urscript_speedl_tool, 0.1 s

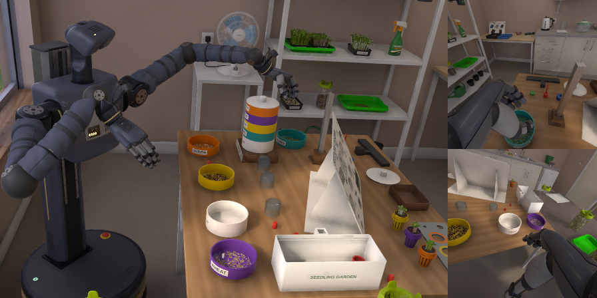R -199 678 1290, 19 94 28, 83 0 -56, 96, tips 15 -12 123, 21 106 124, 4 106 125, -13 107 122, -28 104 102. L 329 646 1847, 39 82 -43, -80 7 -60, 36, tips 15 -22 124, 21 -72 126, 4 -72 125, -12 -73 122, -28 -75 109. Base. Camera 885, 4 44 90, 100 -8 0

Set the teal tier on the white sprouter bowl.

speedl(in_tool([0.000, 0.000, 0.000, 0.00, 0.00, 0.00]), a=5) # right
rq_move(0) # right
set_thumb([0.000, 0.000, 0.000]) # right
set_index([0.000, 0.000, 0.000]) # right
set_middle([0.000, 0.000, 0.000]) # right
set_ring([0.000, 0.000, 0.000]) # right
set_little([0.000, 0.000, 0.000]) # right
speedl(in_tool([-0.125, -0.155, 0.122, 0.16, -0.34, -0.47]), a=5) # left
rq_move(160) # left
set_thumb([0.000, 0.000, 0.000]) # left
set_index([0.000, 0.000, 0.000]) # left
set_middle([0.000, 0.000, 0.000]) # left
set_ring([0.000, 0.000, 0.000]) # left
set_little([0.000, 0.000, 0.000]) # left
set_base([0.000, 0.000, 0.00])
